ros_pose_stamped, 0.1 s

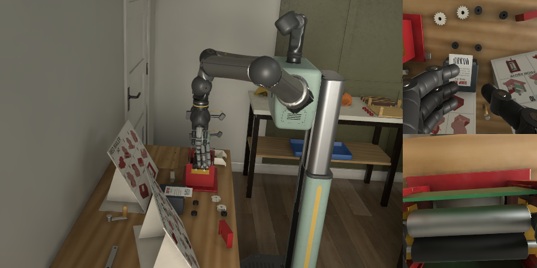R 411 5 115, -18 -1 -98, -2 100 0, 126, tips 0 -85 140, 23 103 128, 0 78 144, -23 99 132. L 437 303 307, -1 -1 -100, 0 100 -1, 27, tips 0 23 145, 23 -21 147, 0 -21 147, -23 -22 147. Base. Camera 406 1798 909, 1 -94 -35, -100 -4 6
right_pose: {position: {x: 0.4110, y: 0.0055, z: 0.1153}, orientation: {x: 0.008, y: -0.996, z: 0.003, w: 0.090}}
right_gripper: {position: 0.1261}
right_thumb: {thumb_x: 0.0000, thumb_y: -0.0850, thumb_z: 0.1400}
right_index: {index_x: 0.0230, index_y: 0.1035, index_z: 0.1280}
right_middle: {middle_x: 0.0000, middle_y: 0.0781, middle_z: 0.1441}
right_ring: {ring_x: -0.0230, ring_y: 0.0994, ring_z: 0.1321}
left_pose: {position: {x: 0.4372, y: 0.3031, z: 0.3073}, orientation: {x: -0.002, y: -1.000, z: 0.005, w: 0.004}}
left_gripper: {position: 0.0265}
left_thumb: {thumb_x: 0.0000, thumb_y: 0.0230, thumb_z: 0.1448}
left_index: {index_x: 0.0230, index_y: -0.0212, index_z: 0.1467}
left_middle: {middle_x: 0.0000, middle_y: -0.0213, middle_z: 0.1470}
left_ring: {ring_x: -0.0230, ring_y: -0.0216, ring_z: 0.1469}
base: {forward: 0.0000, left: 0.0000, turn_left: 0.000}

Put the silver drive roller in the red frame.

right_pose: {position: {x: 0.4109, y: 0.0044, z: 0.1140}, orientation: {x: 0.007, y: -0.996, z: 0.005, w: 0.090}}
right_thumb: {thumb_x: 0.0000, thumb_y: -0.1017, thumb_z: 0.1275}
right_index: {index_x: 0.0230, index_y: 0.1031, index_z: 0.1278}
right_middle: {middle_x: 0.0000, middle_y: 0.0997, middle_z: 0.1304}
right_ring: {ring_x: -0.0230, ring_y: 0.1036, ring_z: 0.1277}
left_pose: {position: {x: 0.4374, y: 0.3028, z: 0.3075}, orientation: {x: -0.002, y: -1.000, z: 0.005, w: 0.004}}
left_thumb: {thumb_x: 0.0000, thumb_y: 0.0224, thumb_z: 0.1441}
left_index: {index_x: 0.0230, index_y: -0.0211, index_z: 0.1467}
left_middle: {middle_x: 0.0000, middle_y: -0.0212, middle_z: 0.1470}
left_ring: {ring_x: -0.0230, ring_y: -0.0215, ring_z: 0.1469}
base: {forward: 0.0001, left: 0.0000, turn_left: 0.000}
